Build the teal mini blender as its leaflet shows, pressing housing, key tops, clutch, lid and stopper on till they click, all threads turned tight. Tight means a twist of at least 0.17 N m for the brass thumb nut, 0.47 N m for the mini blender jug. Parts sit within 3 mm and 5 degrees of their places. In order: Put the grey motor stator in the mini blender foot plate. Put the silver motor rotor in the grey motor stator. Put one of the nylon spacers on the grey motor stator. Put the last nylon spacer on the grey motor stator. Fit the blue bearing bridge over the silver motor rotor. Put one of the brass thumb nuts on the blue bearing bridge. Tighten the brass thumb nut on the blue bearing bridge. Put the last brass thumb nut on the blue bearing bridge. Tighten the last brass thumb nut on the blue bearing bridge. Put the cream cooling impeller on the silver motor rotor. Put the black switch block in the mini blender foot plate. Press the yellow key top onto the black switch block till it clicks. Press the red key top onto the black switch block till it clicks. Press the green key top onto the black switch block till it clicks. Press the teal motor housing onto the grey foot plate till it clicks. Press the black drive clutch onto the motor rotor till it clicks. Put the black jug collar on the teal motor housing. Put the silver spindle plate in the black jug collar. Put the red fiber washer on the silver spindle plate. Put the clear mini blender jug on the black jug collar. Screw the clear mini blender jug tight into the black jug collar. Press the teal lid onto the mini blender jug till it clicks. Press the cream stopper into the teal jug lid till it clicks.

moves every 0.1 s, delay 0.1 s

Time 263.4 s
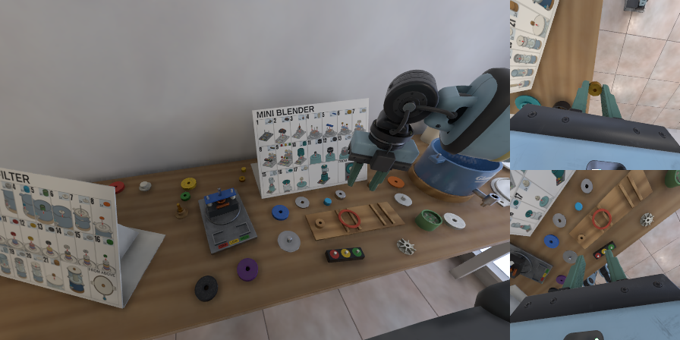C544 R566591331500600500595500469038e628541287 L371597249499600500525501403023e365547172 E488543

L521495502500485499500
L510498501500493499500
hold
hold
hold
hold
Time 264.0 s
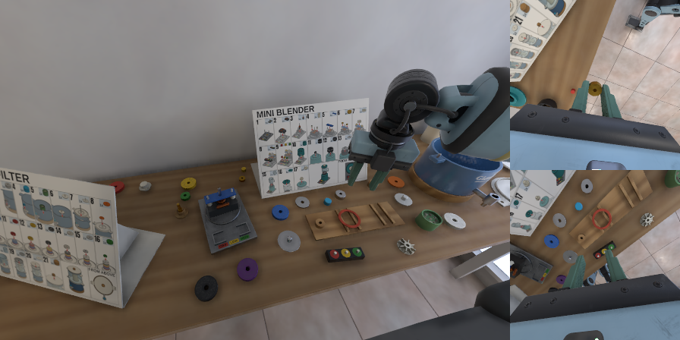C544 R566591331500600500595500469038e628541287 L377595249499600500538500407023e365547174 E488543

B501497499
B503493498
L501500500500499500500 B504489497
B505485496
B506481495
B507478494
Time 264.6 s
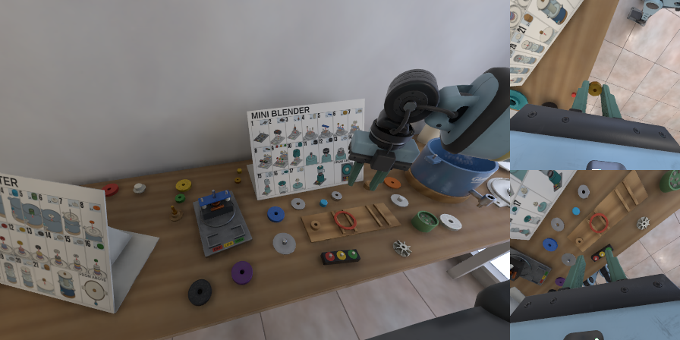C544 R566591331500600500595500469038e628541286 L377596249500600500538500408023e365547173 E488543

B509476493
B510473493
B510470492
B511467491
L501499500 B512465490
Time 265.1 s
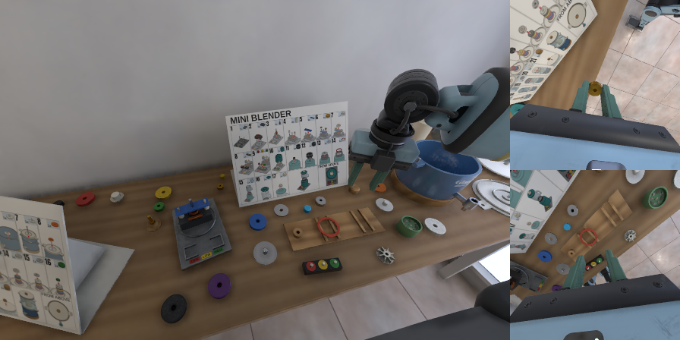C544 R566591331500600500595500469038e630541287 L377596249500600500538500408023e367547175 E488543

B512464490
B512463490
B513462490
B514461489
B514460489
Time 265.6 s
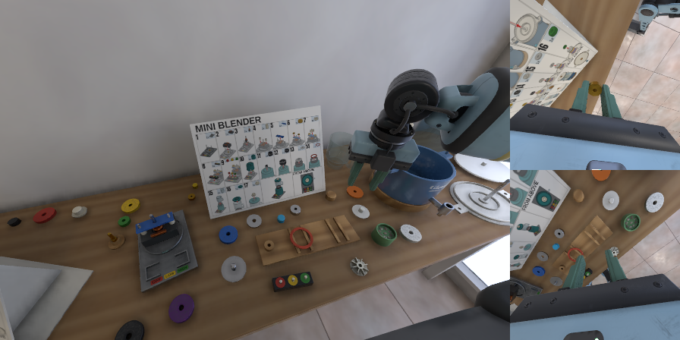C544 R566591331500600500595500469038e630541287 L377596249499600500538500408023e367547176 E488543

B513460489
B513461490
B513462490
B512464490
B512465490
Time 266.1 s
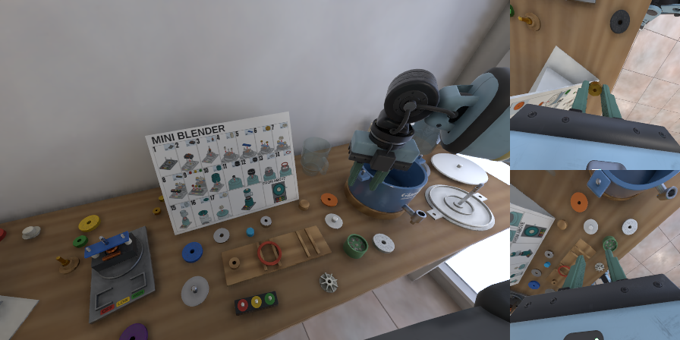C544 R566591331500600500595500469038e628541287 L377596249499600500538500408023e365547174 E488543

B511467491
B511469491
B510472492
B509474493
B508477494
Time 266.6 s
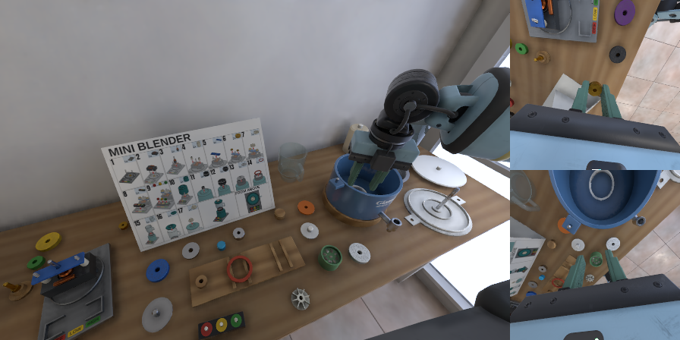C544 R566591331500600500595500469038e629541287 L377596249499600500538500408023e366547174 E488543

B507480495
B505484496
B504488496
B503492497
B502495499
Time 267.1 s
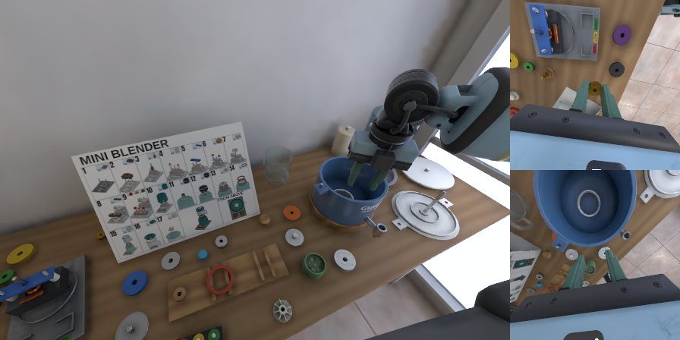C544 R566591331500600500595500469038e628541287 L377595249499600500538500408023e365547174 E488543

hold
hold
hold
E506501
E527504
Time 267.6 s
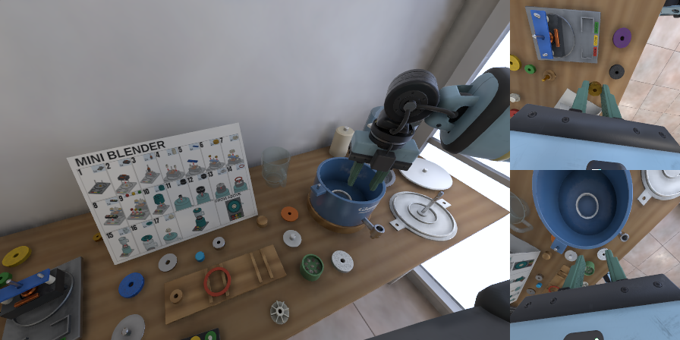C544 R566591331500600500595500469038e628541286 L377596249499600500538500408023e365547174 E488543

E558508
E589512
E607514
E604514
E582511
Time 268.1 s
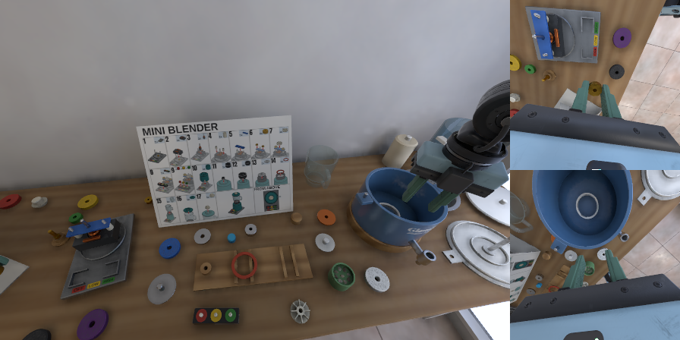C547 R598590301500600500577500437038e640540237 L392595294499600500502500400023e354546228 E509546

hold
hold
hold
hold
hold
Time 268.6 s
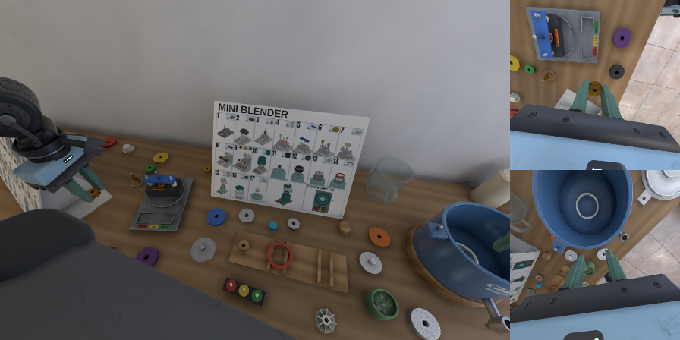C548 R612589278500600500561500421038e638539206 L409594317500600500479500402023e357545261 E522548

hold
hold
L502501506
L505503513
L509506524
L512509534
